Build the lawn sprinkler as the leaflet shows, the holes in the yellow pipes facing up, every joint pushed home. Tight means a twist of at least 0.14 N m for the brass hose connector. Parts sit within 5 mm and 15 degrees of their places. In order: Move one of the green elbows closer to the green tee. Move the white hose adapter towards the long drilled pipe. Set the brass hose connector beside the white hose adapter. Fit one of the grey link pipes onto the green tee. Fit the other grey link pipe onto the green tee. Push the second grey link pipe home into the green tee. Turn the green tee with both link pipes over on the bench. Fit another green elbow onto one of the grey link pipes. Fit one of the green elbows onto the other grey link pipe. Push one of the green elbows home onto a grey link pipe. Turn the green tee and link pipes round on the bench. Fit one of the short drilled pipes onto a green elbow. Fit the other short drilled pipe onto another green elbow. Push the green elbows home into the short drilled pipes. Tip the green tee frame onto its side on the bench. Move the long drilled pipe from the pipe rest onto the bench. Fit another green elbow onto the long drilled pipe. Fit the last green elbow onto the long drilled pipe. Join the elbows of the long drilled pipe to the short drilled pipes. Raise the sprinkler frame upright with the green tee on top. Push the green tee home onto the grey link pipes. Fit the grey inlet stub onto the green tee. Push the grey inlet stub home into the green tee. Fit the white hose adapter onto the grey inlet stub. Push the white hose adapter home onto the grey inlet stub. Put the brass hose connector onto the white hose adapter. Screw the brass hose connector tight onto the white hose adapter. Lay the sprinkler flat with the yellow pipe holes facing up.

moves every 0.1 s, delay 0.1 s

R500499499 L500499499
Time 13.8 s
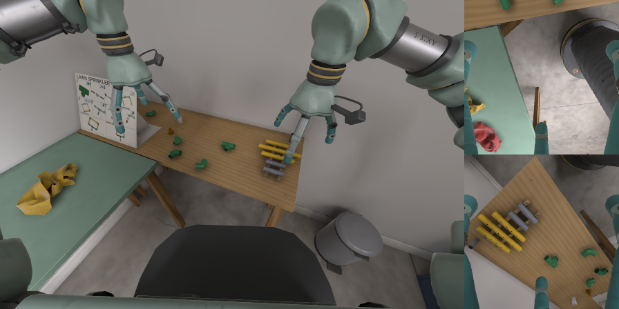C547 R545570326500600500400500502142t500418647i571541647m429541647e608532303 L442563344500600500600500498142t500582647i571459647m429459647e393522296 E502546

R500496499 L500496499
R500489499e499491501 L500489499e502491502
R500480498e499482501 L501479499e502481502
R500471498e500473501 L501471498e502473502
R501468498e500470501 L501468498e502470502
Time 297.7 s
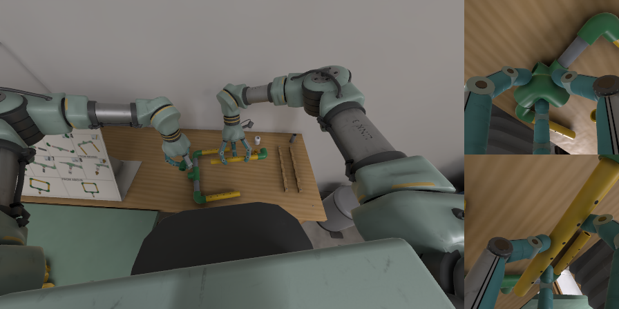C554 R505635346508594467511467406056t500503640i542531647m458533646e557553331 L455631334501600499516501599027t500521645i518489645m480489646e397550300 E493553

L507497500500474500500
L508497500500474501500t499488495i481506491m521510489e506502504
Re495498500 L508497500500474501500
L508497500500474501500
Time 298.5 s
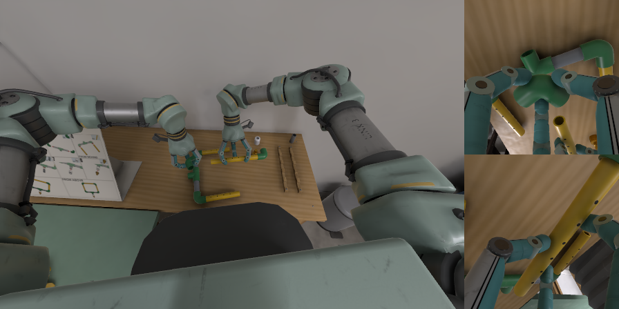C554 R505635346508594467511467406056t500503640i542531647m458533646e556552331 L459630335501600499461502592027t500521645i518489646m480489646e400552302 E493553

L507497500500473501500
L508497500500474501500
L508497500500474500500
L508497500500474500500
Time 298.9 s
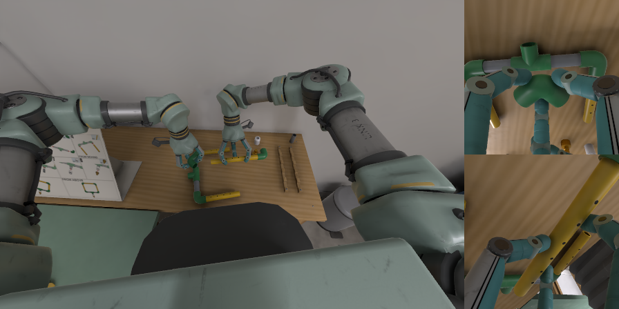C554 R505635345508594467511467406056t500503640i542531647m458533646e556552331 L461629335500600499436501577027t500521645i518489646m480489646e401554303 E493553

L507497501500474500500
L507497500500474501500
L507497500500474501500
L508497500500474501500
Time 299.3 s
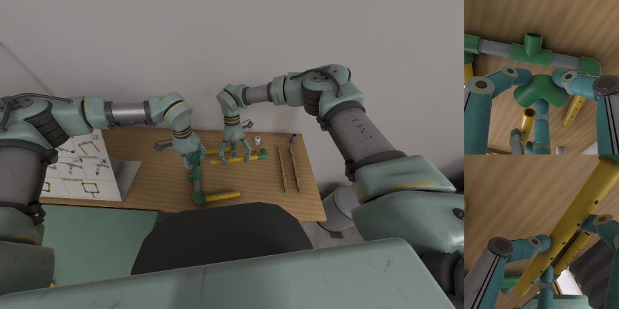C554 R505635346508594467511467406056t500503640i542531647m458533646e556552331 L463629336500600498419501559027t500521645i518489646m480489646e402555304 E493553

L509498501500474500500
L509500500500474500500t499489495m521510488
L510501501500475500500
L510504500500479501500
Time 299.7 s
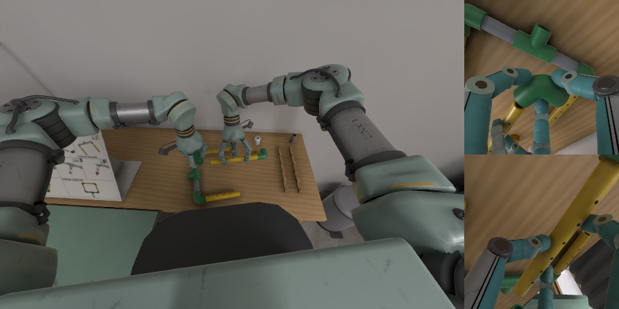C554 R505635346508594467511467406056t500503640i542531647m458533646e556552331 L465629336500600498406501534027t500521645i518489646m480489646e404557305 E493553

L511507501500484501500
L512511500500490500500
L512513500
L509510500
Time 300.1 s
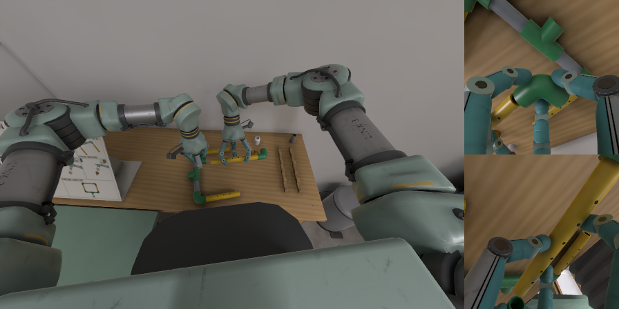C554 R505635346508594467511467406056t500503640i542531647m458533646e556552331 L469632337500600498401500513027t500521645i518489645m480489646e408561306 E493553

hold
L502502499
hold
Lt499489496i482505492
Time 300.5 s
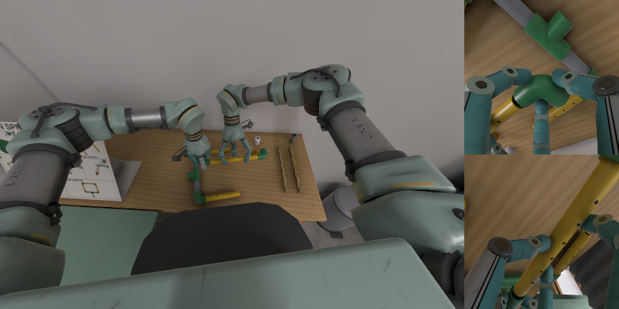C554 R505635345508594467511467406056t500503640i542531647m458533646e556552331 L470634337500600498401500512027t500521645i518489646m480489646e409563307 E493553

hold
hold
L502499499500500499500
L504499500501500497500
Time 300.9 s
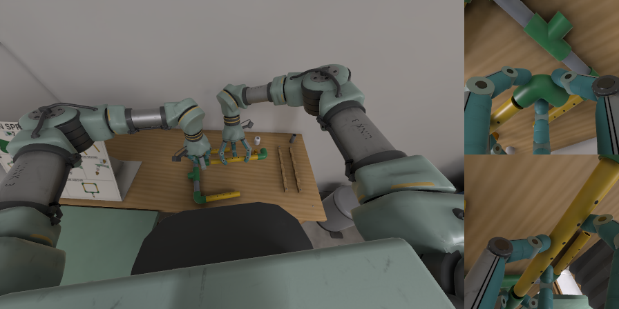C554 R505635346508594467511467406056t500503640i542531647m458533646e556552331 L470634337500600498401500513027t500521645i518489646m480489646e409563307 E493553

L506499500
L506499500
L507499499
L508499500
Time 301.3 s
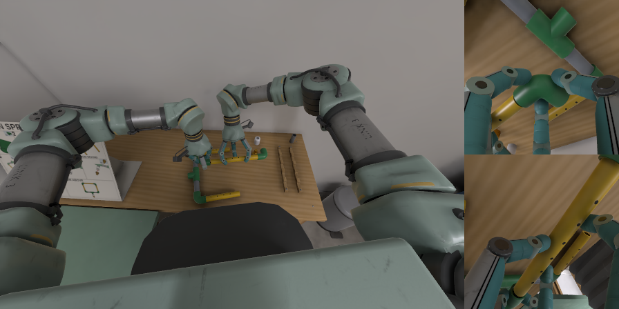C554 R505635346508594467511467406056t500503640i542531647m458533646e556552331 L472634337503600499401503513027t500521645i518489646m480489646e408563306 E493553

L509499500
L508499500
hold
hold
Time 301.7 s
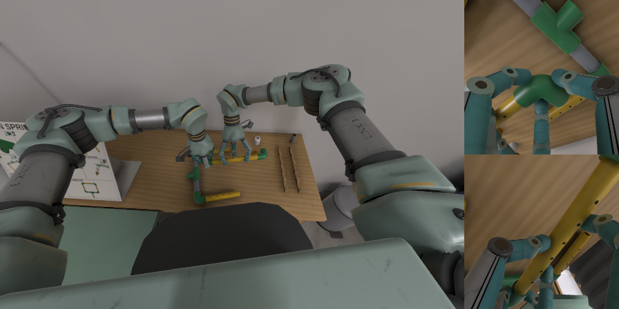C554 R505635346508594467511467406056t500503640i542531647m458533646e556552331 L474634338503600499401503513027t500521645i518489646m480489646e410564307 E493553

L502498499
hold
Lt499490495m522510488
hold
L502498499500501499500
L503498499
L504499499
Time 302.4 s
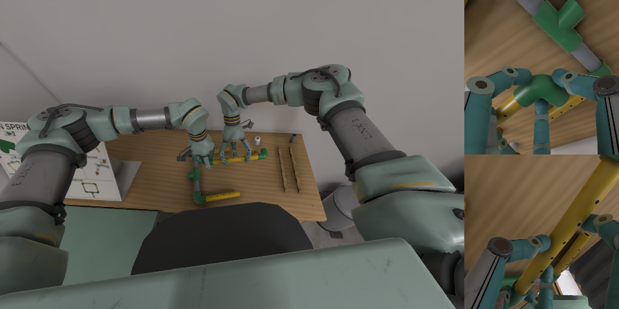C554 R505635346508594468511467406056t500503640i542531647m458533646e556552331 L475634338503600499401503513027t500522645i518489646m480489646e411564307 E493553

L505499499
L506499499
L507498499t499489496m523510488
L507498499
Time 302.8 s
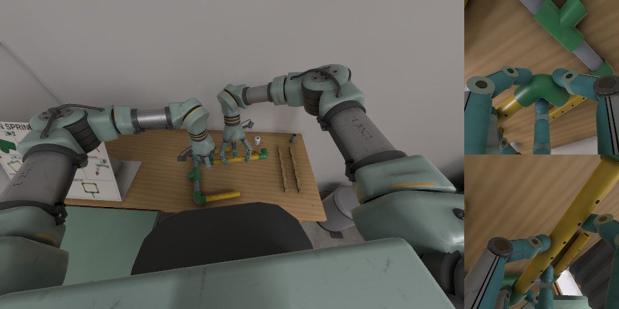C554 R505635346508594468511467406056t500503640i542531647m459533646e556552331 L475634338503600499401503513028t500522645i518490646m481490646e411564308 E493553

L507498499
L507498499
hold
hold
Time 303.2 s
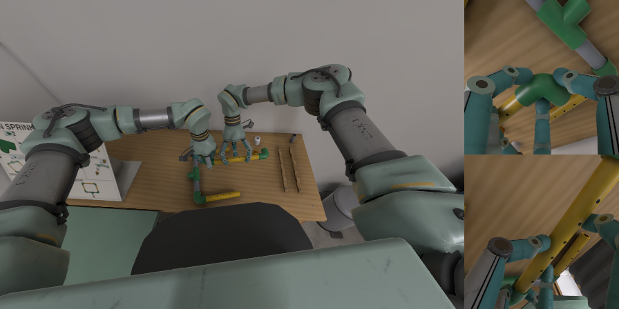C554 R506635346509594468511467406056t500503640i543531647m459533646e557552331 L476634338503600499401503513028t500523646i518491646m481491646e412564308 E493553

L502498499t499488495m522508489
L499498498t499487495
L497498498t499487494i482503492m522508488
L495498498t499488495
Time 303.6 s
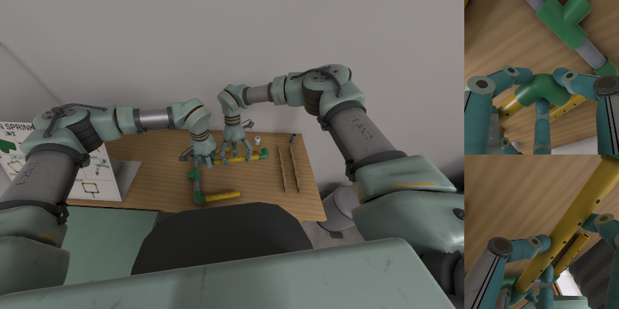C554 R505635346509594468511467406056t500503640i543531647m459533646e556552331 L476634338503600499401503513028t500523646i518491646m481490646e412564308 E493553

Lt499488495
L498498498500500499500
Lt499489495
Lt499489495
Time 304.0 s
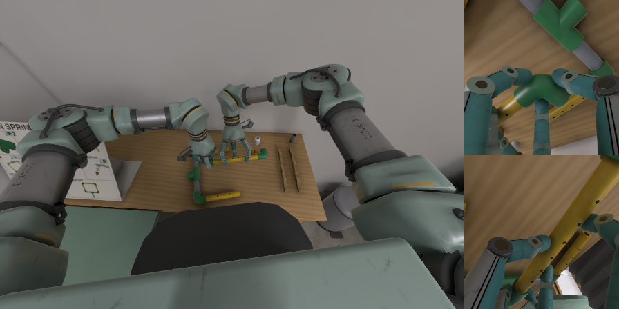C554 R505635346508594468511467406056t500503640i543531647m459533646e556552331 L475634338504600499401504513027t500522645i518489646m481489646e411564308 E493553

Lt499489495m522509488
Lt499490496
Lt499492497i487504495m517507492
Lt500497499i495501498m506502498
Lt500501500i501500500m499500500
Lt500502500i502499500m499499500
Lt500503500i502498500m498499500
Lt500504500i503498500m497498500
hold
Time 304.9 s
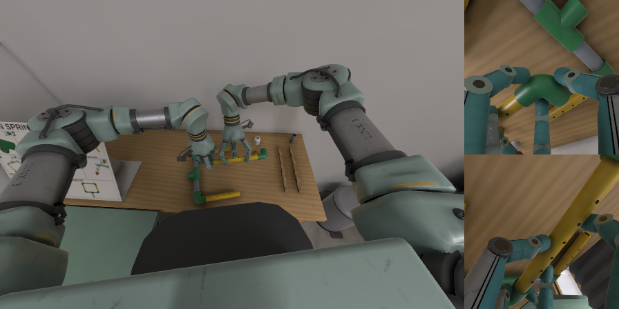C554 R505635345508594468511467406056t500503640i542531647m459533646e556552331 L475634338504600499401504513034t500525646i521488646m478488646e411564307 E493553

Lt500501500
Lt500501500i503498500m499499500
Lt500502501m499499500
L500497499i503499500m499499500
L497486499m499499500
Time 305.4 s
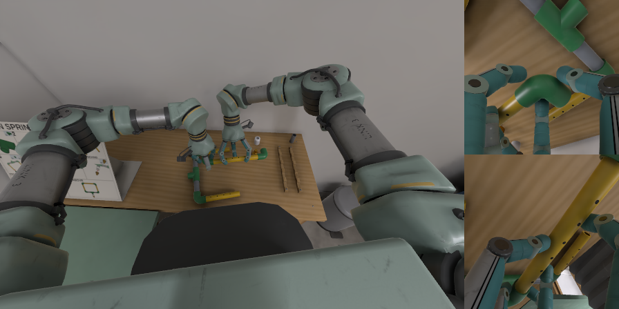C554 R505635346508594467511467406056t500503640i542531647m459533646e556552331 L475634338504600499401504513041t500528646i524486646m475486646e411564307 E493553

L494472498t500501500
L494458499
L496450500
L504443503500500501500
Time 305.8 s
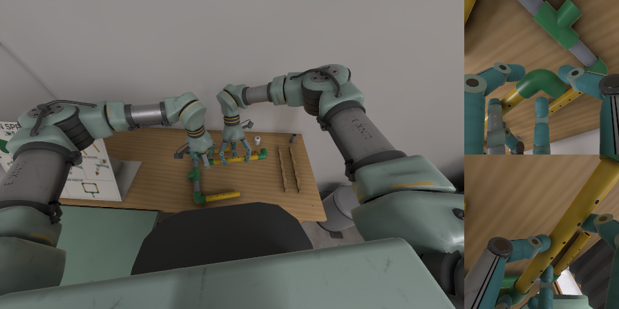C554 R505635345508594467511467406056t500503640i542531647m459533646e556552331 L474628337504600499401504513043t500530646i526486646m474485646e409560307 E493553

R501498499500500501500 L511440506500499501500
R501496499500500505500 L514445507
R501495499500501509500 L514454506500499501500
R500492499500502515500 L512461505
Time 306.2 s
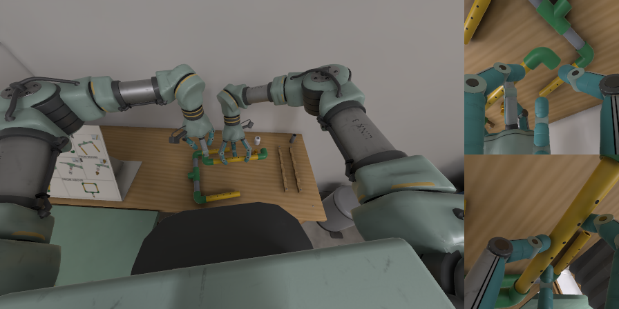C554 R505635346507594467512467406056t500503640i542531647m459533646e557552331 L476611339503600499401503512043t500530646i526486646m474485646e411549308 E493553

R499490498500503520500 L511465504501499501500
R499488499501503523500 L510466504
R500488499501503525500 L510466504
R500487500501503526500 L510466504500499501500
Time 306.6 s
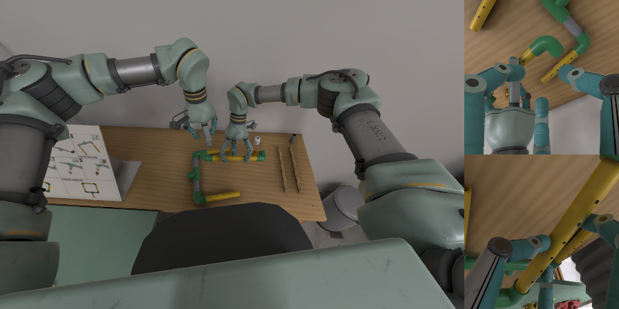C554 R504632346486594468516470406056t500503640i542531647m459533646e572555330 L479598341502600500401502511043t500530646i526486646m474485646e416539309 E493553

R499488500500504526500 L510466504
R499488500500504526500 L510467504
R499488499500504526500 L510467504501500501500
R499488499501503526500 L509466504
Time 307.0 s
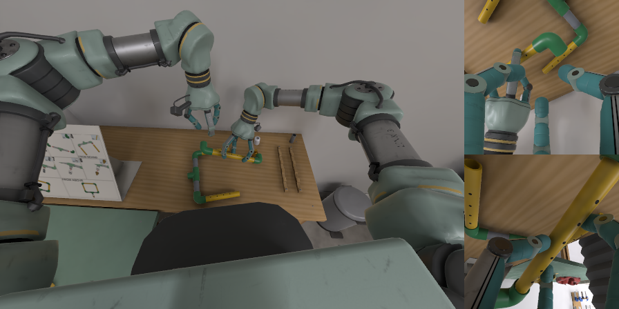C554 R502629346459586469520475405056t500503640i542531647m459533646e585562326 L482588343502600500401502510043t500530646i526486646m474485646e420532309 E493553

R498488499501503526500 L509467504
R498488500501503526500 L509468504500499501500
R498488500500504526500 L509470504
R498489500500504526500 L509472504
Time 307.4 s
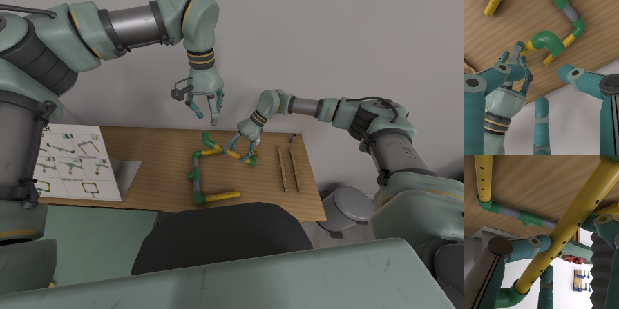C554 R501625346436571471523481405056t500503640i542531647m459533646e595571321 L485578345501600500401501510043t500530646i526486646m474485646e425525309 E493553

R498489500500504526500 L510474503
R497489499500503526500 L511481503
R497489499500504526500 L513487502
R497489499500504526500 L515493502
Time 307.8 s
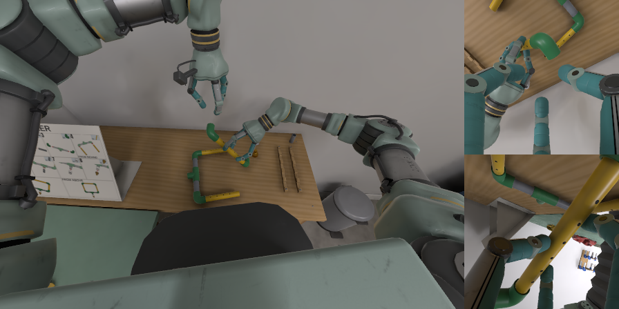C554 R500621346418551473524487404056t500503640i542531647m459533646e600581315 L489571347500600500400500510043t500530646i526486646m474485646e430521309 E493553

R497490500500504525500 L515496501501499500500
R497490500500504525500 L515499501
R496490499500503525500 L515501500
R496491499500503524500 L514502500500500500500
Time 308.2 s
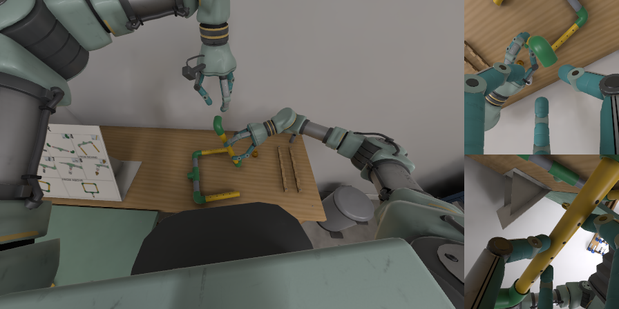C554 R499618347408530476523493403056t500503640i542531647m459533646e601590310 L493570347500600500400500509043t500530646i526486646m474485646e434520309 E493553

R496494499500503522500 L513503500
R497501499500503516500 L509502500
R497507498500502511500
R498507498
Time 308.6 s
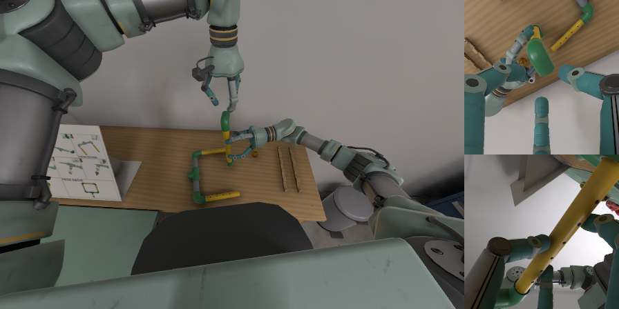C554 R498616347402506479521498402056t500503640i542531647m459533646e599600305 L497571348500600500400500509043t500530646i526486646m474485646e438521310 E493553

hold
hold
hold
L500499498
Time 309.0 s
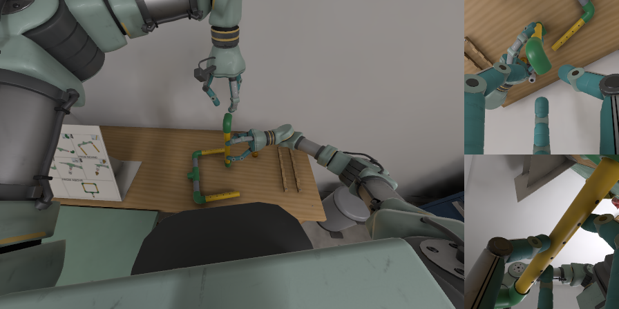C554 R498618347402502480520499402056t500503640i542531647m459533646e598603304 L498571348500600500400500509043t500530646i526486646m474485646e439521310 E493553

hold
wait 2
L498499498
R498498499 L497499498
hold
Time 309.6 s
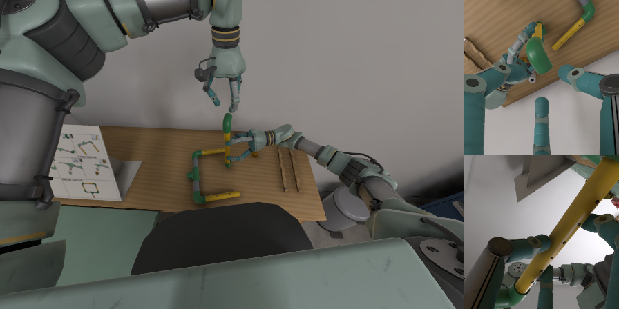C554 R498618347402502480520499402056t500503640i542531647m459533646e598603304 L498571348500600500400500509043t500530646i526486646m474485646e439521310 E493553

hold
hold
hold
Lt500496500i496502500m504502500
hold
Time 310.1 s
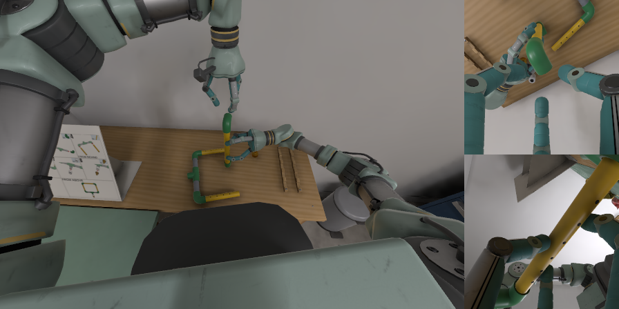C554 R497618347402502480520499402056t500503640i542531647m459533646e598603304 L498571348500600500400500509043t500530646i526486646m474485646e439521310 E493553

Lt500496500m504502500
Lt500496500i496502500m504502500
Lt500496500m504502500
Lt500496500i497502500m504502500
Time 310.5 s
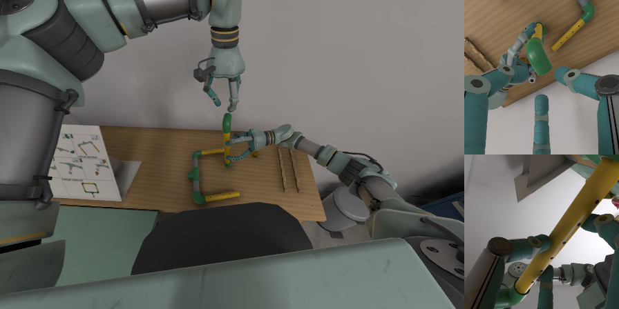C554 R497618347402502480520499402056t500503640i542531647m459533646e598603304 L498571348500600500400500509034t500525646i522488646m479488647e439521310 E493553

Lt500496500i497502500m504502500
Lt500496500i497502500m504503500
Lt500496500i496502500m504503500
Lt500496500m504503500
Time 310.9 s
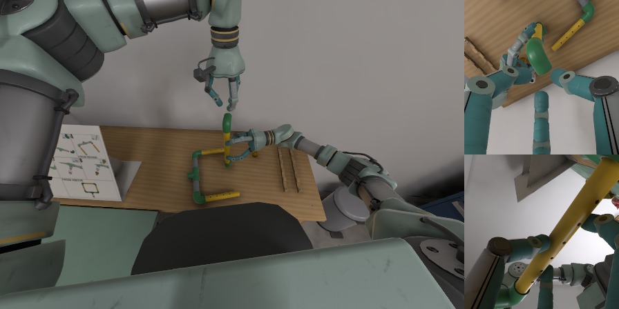C554 R497618347402502480520499402056t500503640i542531647m459533646e598603304 L498571348500600500400500509022t500519646i518490646m484491647e439521310 E493553

Lt500496500i496502500m505502500
Lt500496500i496502500m505502500
Lt500496500m505502500
Lt500496500i496502500m505503500
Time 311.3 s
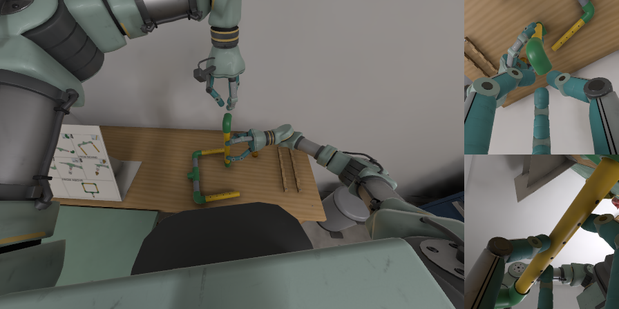C554 R497618347402502480520499402056t500503640i542531647m459533646e598603304 L498571348500600500400500509012t500514646i513492646m489493647e439521310 E493553

Lt500496500i496502500m505503499
Lt500496500i496502500m505503499
Lt500496500i496502500m504503500
Lt500495500i496502500
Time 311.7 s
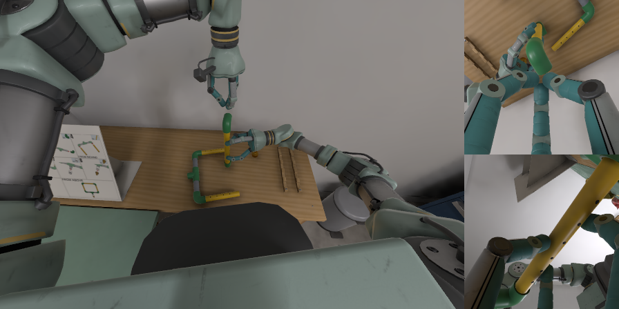C554 R497618347402502480520499402056t500503640i542531647m459533646e598603304 L498571348500600500400500509003t500510646i510494646m494496646e439521310 E493553

L499503498t500495500i496503500
L500510498i495503500
L501516498t500495497i494503497m507504496
L501519498t500495497m506504496
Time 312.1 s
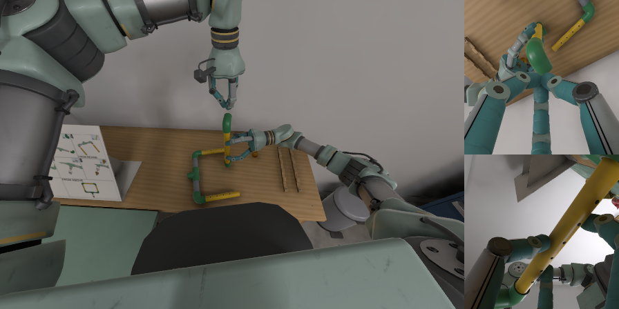C554 R497618347402502480520499402056t500503640i542531647m459533646e598603304 L498572348500600500400500509000t500507648i508496648m494496648e438521311 E493553

L501518498t500495497
L500514499t500494497i494504496m507505496
R499499498 L499514498i494504497
R499501498 L499517498
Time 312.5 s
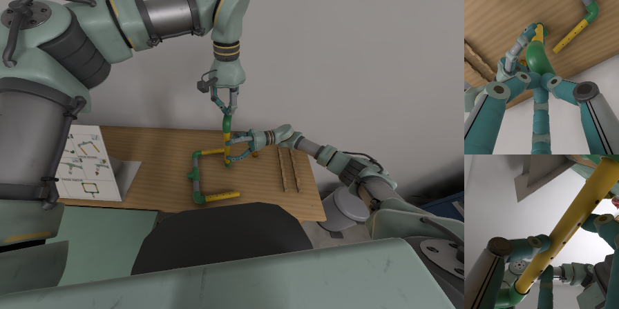C554 R497618347402502480520499402056t500503640i542531647m459533646e598603304 L498578348500600500400500509000t500507647i507496647m494496648e438525312 E493553

R499503498 L499521498i494503497
R499505499 L499528498m506503497
R499505499 L498534499t500494497
R499505500 L498538500t500489494i487506493m512506493
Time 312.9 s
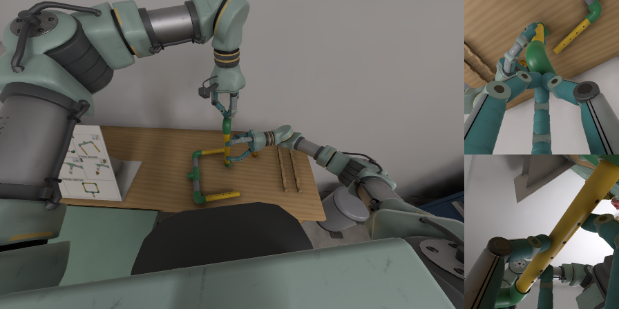C553 R497619348402502480520499402056t500503640i543531647m459533646e597604305 L499582349500600501400500509000t500508647i507497647m495497647e437529314 E493553

R499503500 L498537500t500483490i480510487m519511486
Lt500481490i479511486m521513485
R498499499 Li479511486
L497527499
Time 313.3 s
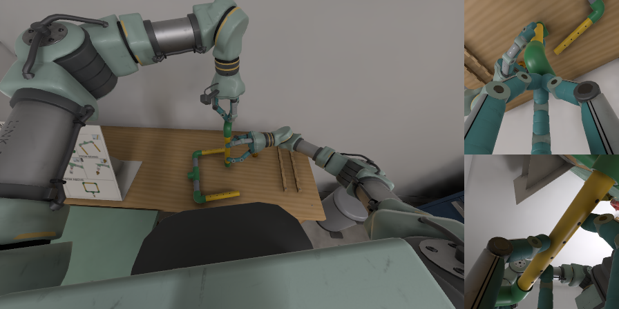C553 R498621348402502480520499402056t500503640i543531647m459533646e596604305 L499585349500600502400500509000t500506646i506497645m496497645e437531315 E493553

Lt500482490
hold
hold
L498519499t500485491i483508489m517510489
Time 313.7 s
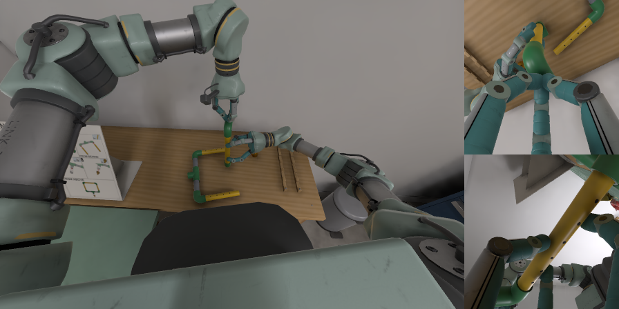C553 R498621348402502480520499402056t500503640i543531647m459533646e596604306 L499586350500600502400500509000t500507647i506498645m496498645e437531315 E493553

L498512498t500501497i498499497m501500497
L498504498t500518500i515489502m483490502
L498495498t500522500i521485503m477486503
L496480497500501500500t500520501i521485505m476485505
